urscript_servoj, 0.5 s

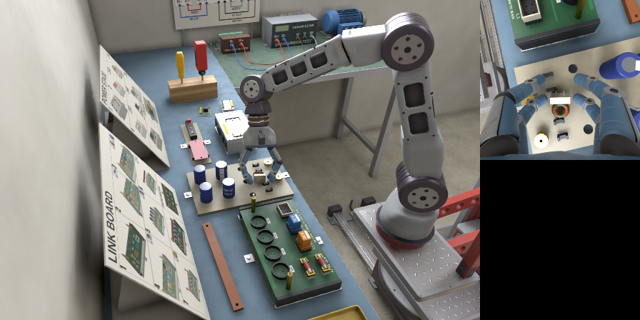R joints 32 15 107 26 70 -31, 751 -149 30, 8 43 -90, 98 -21 -1, 44, tips 18 -30 147, 18 30 147, -18 30 146, -18 -30 147. Torso joints 148. Base. Camera 1037 591 715, -23 -75 -62, -96 29 0
servoj([0.5556, 0.2588, 1.8632, 0.4521, 1.2271, -0.5370])
rq_move(167)
set_thumb([0.018, -0.030, 0.147])
set_index([0.018, 0.030, 0.147])
set_middle([-0.018, 0.030, 0.146])
set_ring([-0.018, -0.030, 0.147])
set_torso([0.148])
set_base([0.000, 0.000, 0.0000])

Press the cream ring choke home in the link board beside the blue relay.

servoj([0.6783, 0.2769, 1.8557, 0.6488, 1.3407, -0.6468])
rq_move(168)
set_middle([-0.018, 0.029, 0.147])
set_ring([-0.018, -0.029, 0.147])
